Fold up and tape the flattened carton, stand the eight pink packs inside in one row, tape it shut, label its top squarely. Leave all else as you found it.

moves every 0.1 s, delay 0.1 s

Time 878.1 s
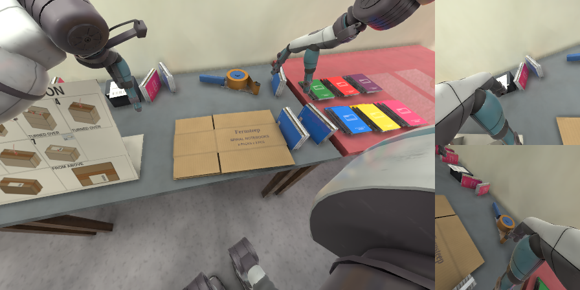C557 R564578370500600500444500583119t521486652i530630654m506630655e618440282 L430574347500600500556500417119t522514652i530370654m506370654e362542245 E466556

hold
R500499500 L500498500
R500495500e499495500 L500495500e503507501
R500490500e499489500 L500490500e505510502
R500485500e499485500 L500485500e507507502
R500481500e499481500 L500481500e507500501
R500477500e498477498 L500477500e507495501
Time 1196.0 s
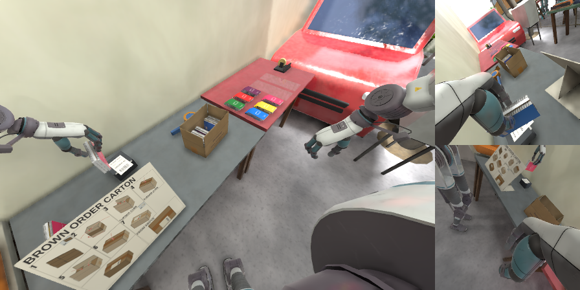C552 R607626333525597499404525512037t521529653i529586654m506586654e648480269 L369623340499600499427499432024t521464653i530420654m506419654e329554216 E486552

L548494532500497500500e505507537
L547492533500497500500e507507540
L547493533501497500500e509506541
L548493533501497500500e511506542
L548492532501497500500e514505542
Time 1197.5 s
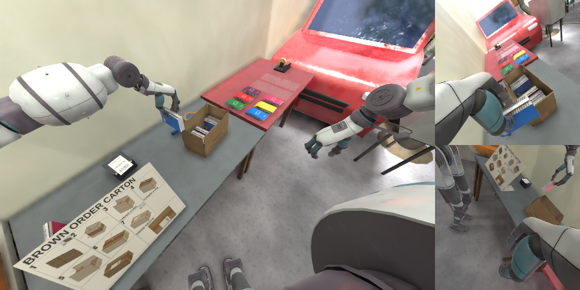C552 R607626333525597499404525512037t521529653i529586654m506586654e648480269 L445614391500600498438498421024t521464653i530420654m506419654e357560283 E486552

L547497533501497500500e538499538
L548498532501497500500e540499537
L548500532501497500500e542500535
L547501533501497500500e545500533
L546506532501497501500e547502530
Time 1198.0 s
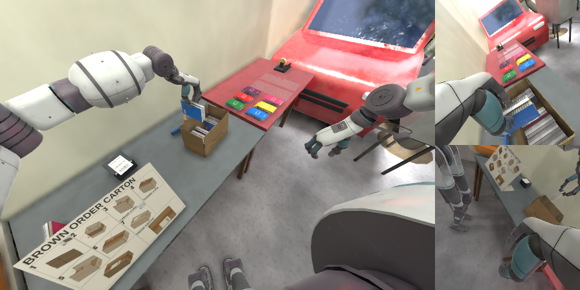C552 R607626333525597499404525512037t521529653i529586654m506586654e648480269 L470613408500600498443498418024t521464653i530420654m506419654e378559303 E486552

L543510529501497501500e545503526
L527509518
L509503507
hold
hold
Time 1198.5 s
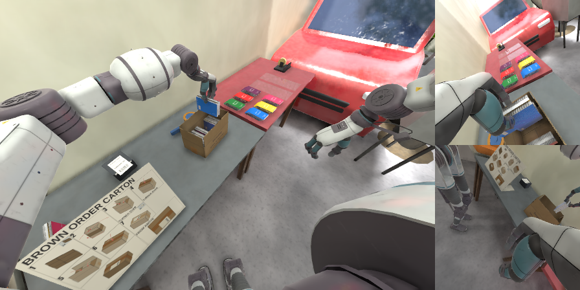C552 R607626333525597499404525512037t521529653i529586654m506586654e647480268 L487616419499600498446497416024t521464653i530420654m506419654e395560314 E486552

hold
hold
L501521499501501499500
L501543497501501498500
L500557496e503530495
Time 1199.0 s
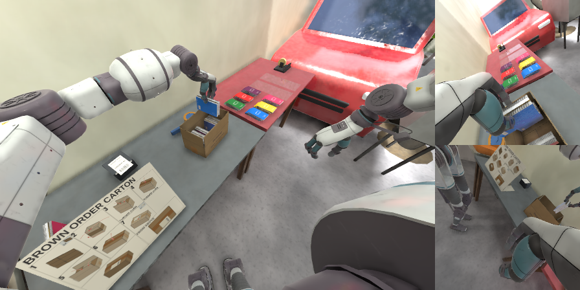C552 R607626333525597499404525512037t521529653i529586654m506586654e648480269 L487618420500600499445499416024t521464653i530420654m506419654e395562313 E486552

L499554500e507525497
L500553501500500500500e511524498
L502556499499500501500t501479494i499515495e514526498
L502550500498500502500e515522500
L500541500497500502500e516517502
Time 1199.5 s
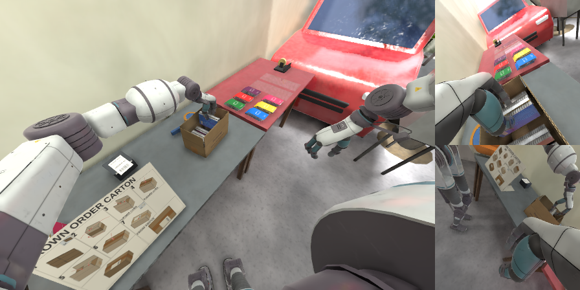C552 R607626333525597499404525512037t521529653i529586654m506586654e648480269 L487648419501600498445499417024t521464653i530420654m506419654e399577312 E486552

L499534498496500502500e514513502
L497526496496500503500
L495514493
L494505489
L492499488
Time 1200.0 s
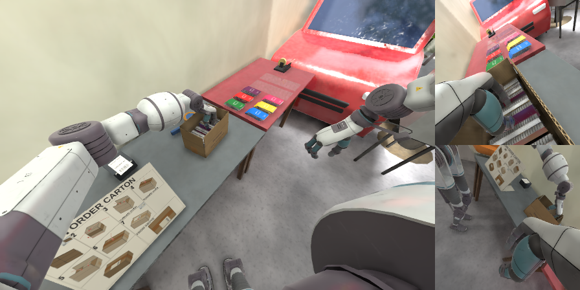C552 R607626333525597499404525512037t521529653i529586654m506586654e648480269 L486664417497600492445491417024t521464653i530420654m506420654e405583312 E486552

L493499487
L491500488
L492500489
L495500492503500498500
L497501494506500496500
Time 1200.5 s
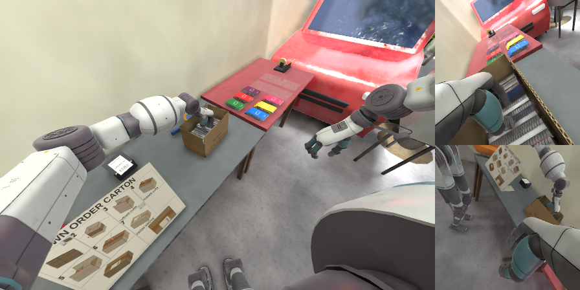C552 R607626333525597499404525512037t521529653i529586654m506586654e648480269 L482664412497600493445493417024t521464653i529420654m505420654e397584308 E486552

L497501495505500496500
hold
hold
hold
L499503498t501485496i500512497m501507498
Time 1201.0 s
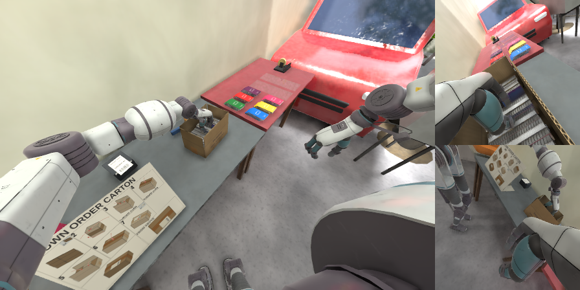C552 R607626333525597499404525512037t521529653i529586654m506586654e648480269 L482664411502600500445501416024t521463653i529419654m505419654e393586305 E486552

Lt500495499i500504499m500502499
Lt500501500i500499500m500499500
hold
Lt500502500
L499502499t500503500i500501499m500501499
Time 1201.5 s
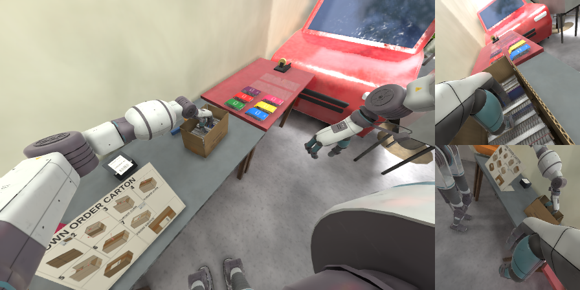C552 R607626333525597499404525512037t521529653i529586654m506586654e648480269 L482664411502600499445500416027t521463653i530415655m505416655e393586305 E486552

Lt500505500i500499499m500498499
Lt500507500i500497499m500497499
Lt500508501i500497500m500497500
Lt500507501i500499500m500499500
Li500501500
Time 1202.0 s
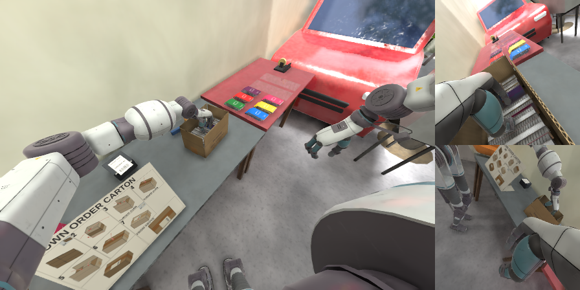C552 R607626333525597499404525512037t521529653i529586654m506586654e648480269 L482664411502600499445500417034t521468652i530413654m505413654e393586305 E486552

Lt500504501i500502500
hold
L500501500
Lt500502500
Lt500501500
hold
Lt500499500
hold
L500500500
L500493500t500499500
L500484500t500498500e495489502
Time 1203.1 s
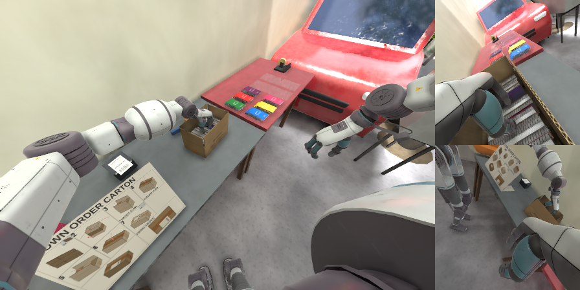C552 R607626333525597499404525512037t521529653i529586654m506586654e648480269 L482664411502600499445500417037t521471653i530414654m505413654e393586305 E486552

L500473501t500499500
L499467500t500501500i500499500
L500461499t500501500
L500456500e492477503
L500454500e493475504
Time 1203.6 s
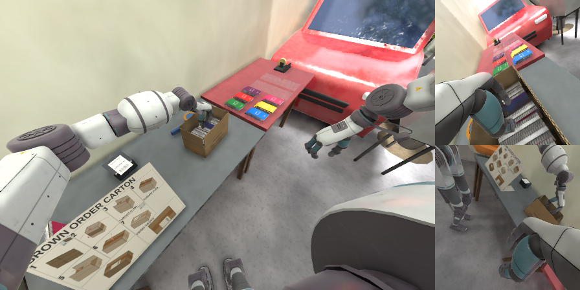C552 R607626333525597499404525512037t521529653i529586654m506586654e648480269 L482650410502600500445501416037t521470653i530414654m505413654e389579305 E486552

L500457500e494477504
L500474500
hold
hold
hold
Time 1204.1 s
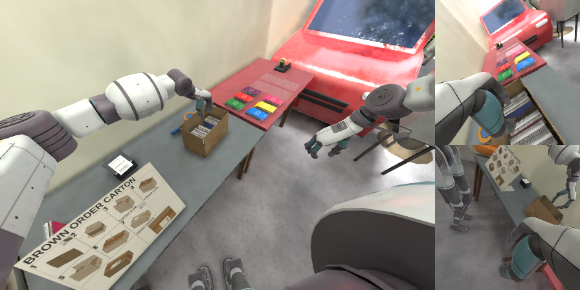C552 R607626333525597499404525512037t521529653i529586654m506586654e648480269 L481633411502600499445500416037t521470653i530414654m505413654e386570307 E486552

L485494485500501500500t500503500i500497500m500497500
L470489469500502500500t500507500i500494500m500494500
L459490461500502500500
L458496460500502500500e457495465
L458501460499502500500e458495463
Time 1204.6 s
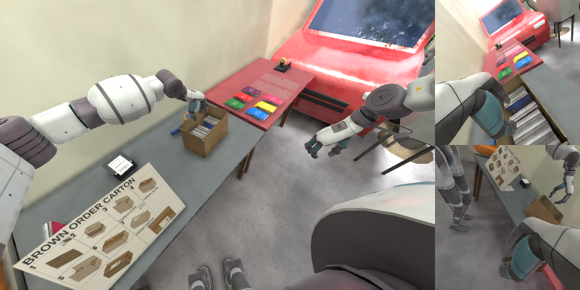C552 R607626333525597499404525512037t521529653i529586654m506586654e648480269 L472630401501600500443501418047t521476653i530409654m505408654e374569298 E486552

L460502461499503500500e461496461
L461504461e463497460
L460503461499502500500
L459504460499502500500
L458503461499503500500
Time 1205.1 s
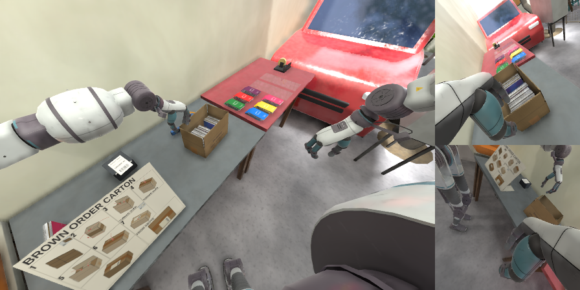C552 R607626333525597499404525512037t521529653i529586654m506586654e648480269 L451631380501600500440501420050t521477653i530408654m505407654e354567278 E486552

L459504461499503500500
L460505461e474491453
L460506461499502500500e476489453
L460505461499502500500
L460507461499502500500
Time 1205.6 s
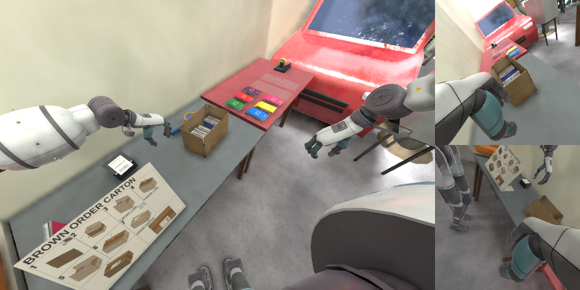C552 R607626333525597499404525512037t521529653i529586654m506586654e648480269 L429633360501600500437501423050t521477653i530408654m505407654e340564254 E486552

L460505462499502500500
L460505462499503500500
L460506461
L461506461500502500500
L461505462500502500500
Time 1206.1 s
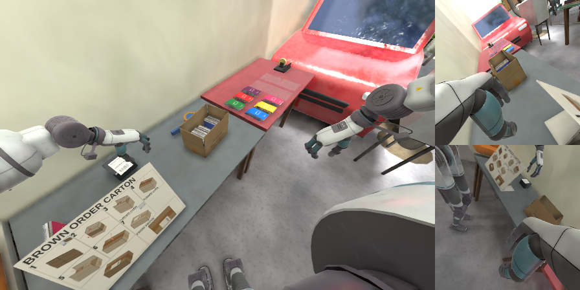C552 R607626333525597499404525512037t521529653i529586654m506586654e648480269 L409636340501600500434500425050t521477653i530408654m505407654e331559227 E486552

L461506462499503500500
L460507462
L460507462499502500500
L460506462500502500500
L461506462500502500500
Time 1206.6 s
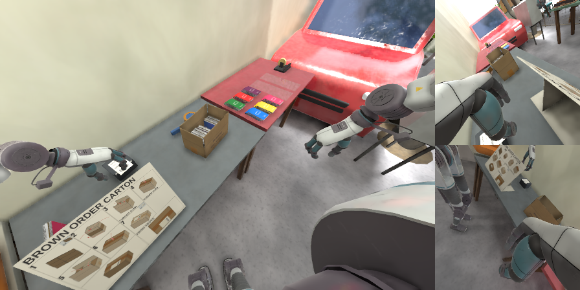C552 R607626333525597499404525512037t521529653i529586654m506586654e648480269 L388639320501600500431501428050t521477653i530408654m505407654e329552202 E486552

L461507462499502501500
L461507462499503501500
L460507462
L460506462500502500500
L461507462499502500500e507488471
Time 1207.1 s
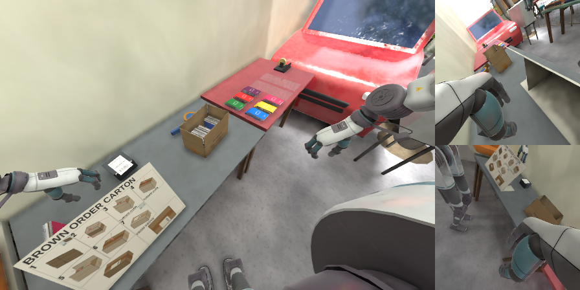C552 R607626333525597499404525512037t521529653i529586654m506586654e648480269 L367643300500600500428500431050t521477653i530408654m505407654e331542183 E486552

L460507462499502500500
L461507462500502500500
L460507461500502500500
L460508461499503501500
L461508462499503501500
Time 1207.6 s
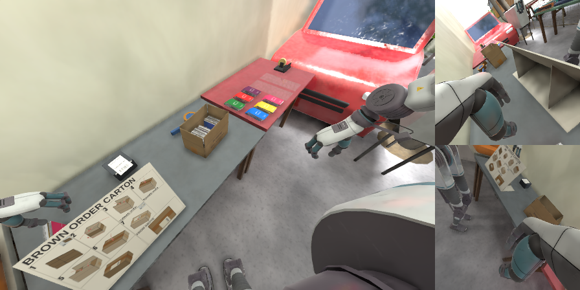C552 R607626333525597499404525512037t521529653i529586654m506586654e648480269 L346646280501600501425501434050t521477653i530408654m505407654e335536168 E486552

L464507465
L477504478499501500500
L491501492
hold
L501500501
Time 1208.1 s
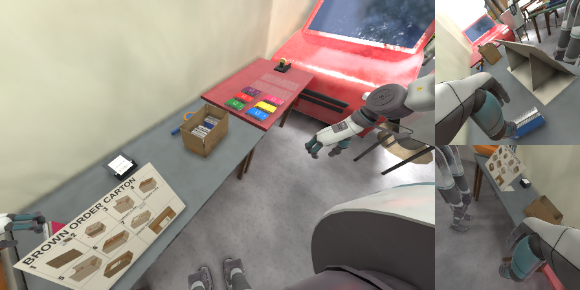C552 R607626333525597499404525512037t521529653i529586654m506586654e648480269 L332649266500600500423500436050t521477653i530408654m505407654e337533163 E486552

hold
hold
L498519498
L497536497
L497542497
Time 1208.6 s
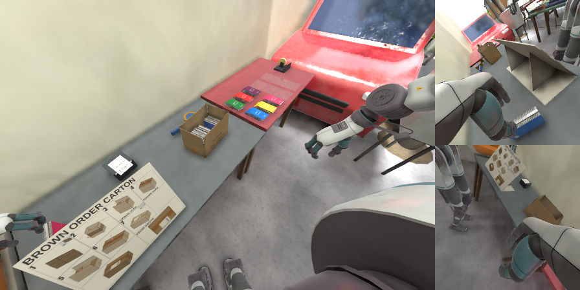C552 R607626333525597499404525512037t521529653i529586654m506586654e648480269 L331651266500600500423500436050t521477653i530408654m505407654e337534165 E486552

L498535499
L499529499
L500523499
L500513499
hold
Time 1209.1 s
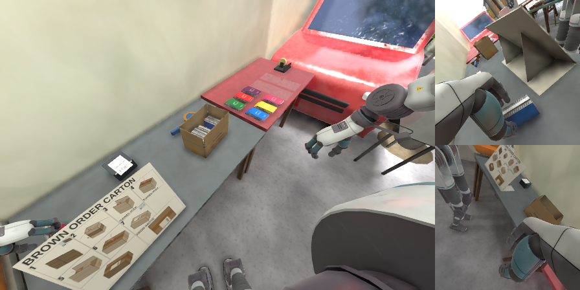C552 R607626333525597499404525512037t521529653i529586654m506586654e648480269 L331669265500600500423500436050t521477653i530408654m505407654e334539172 E486552

L500500500
Lt500497500m500501500
Lt500494500i500504500m500505500
Lt500491500i500507500m500508500
Lt500489500i500510500m500510500
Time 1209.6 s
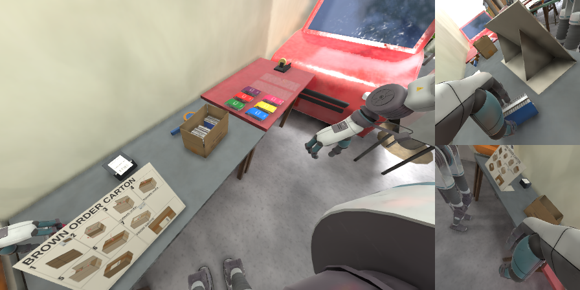C552 R607626333525597499404525512037t521529653i529586654m506586654e648480269 L331670265500600500423500436044t521474653i530409654m505410654e334540173 E486552

Lt500490500i500510500m500503500
Lt500502500i500500501
Lt500500499i500499500m501499500
Lt501491497i500504498m501503499
Lt502481494i500512496m501507497
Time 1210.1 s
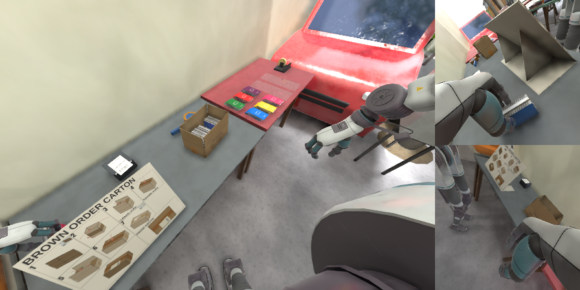C552 R607626333525597499404525512037t521529653i529586654m506586654e648480269 L331670265500600500423500436032t521467653i530415655m506415654e333540173 E486552

Lt502483495m500506498
Lt502483495i500513497m500508498
hold
hold
hold
Lt501482495
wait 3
L500499499
hold
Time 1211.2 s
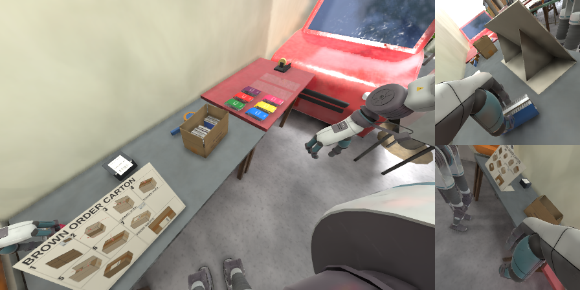C552 R607626333525597499404525512037t521529653i529586654m506586654e648480269 L331670265500600500423500436025t522463652i530418654m506417654e334540173 E486552

L500499500
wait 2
L500481500
L500462500
L500448500e510484473
L503444501e511487472
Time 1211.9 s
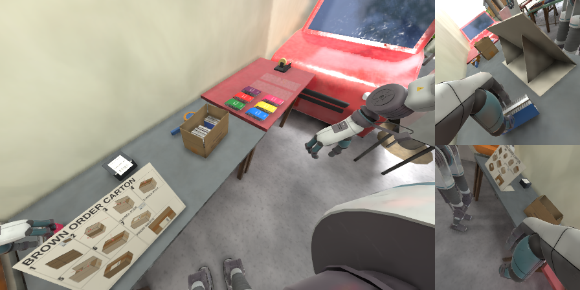C552 R607625333525597499404525512037t521529653i529586654m506586654e648480268 L331663264500600500423500436025t522462652i530418654m506417654e335537169 E486552

L508445507
L516452515500499500500
L526466527
L534477536500498500500
L540484540499498499500
